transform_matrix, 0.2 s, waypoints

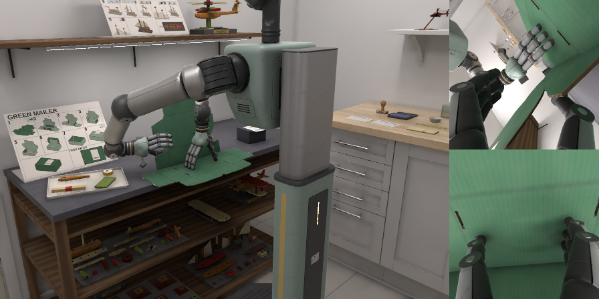R 451 -15 818, 1 1 -100, 3 100 1, 126, tips 0 -76 144, 23 74 146, 0 74 146, -23 75 146. L 523 121 906, -44 -90 -5, 65 -28 -71, 81, tips 0 50 145, 23 -48 147, 0 -48 147, -23 -48 147. Base. Camera -847 1070 1423, 69 -65 -31, -69 -73 -1
right matrix: -1.000 0.027 0.013 0.451 0.028 1.000 0.009 -0.015 -0.013 0.009 -1.000 0.818; gripper: 0.126; thumb: 0.000 -0.076 0.144; index: 0.023 0.074 0.146; middle: 0.000 0.074 0.146; ring: -0.023 0.075 0.146
left matrix: -0.621 0.649 -0.440 0.523 0.340 -0.283 -0.897 0.121 -0.707 -0.706 -0.045 0.906; gripper: 0.081; thumb: 0.000 0.050 0.145; index: 0.023 -0.048 0.147; middle: 0.000 -0.048 0.147; ring: -0.023 -0.048 0.147
base: 0.000 0.000 0.000

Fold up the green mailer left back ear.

right matrix: -0.999 0.033 0.009 0.451 0.033 0.999 0.013 -0.016 -0.008 0.013 -1.000 0.811; gripper: 0.118; thumb: 0.000 -0.073 0.146; middle: 0.000 0.073 0.146; ring: -0.023 0.072 0.148
left matrix: -0.536 0.698 -0.475 0.499 0.324 -0.349 -0.879 0.126 -0.779 -0.625 -0.039 0.902; gripper: 0.064; thumb: 0.000 0.042 0.145; index: 0.023 -0.049 0.147; middle: 0.000 -0.049 0.147; ring: -0.023 -0.049 0.147
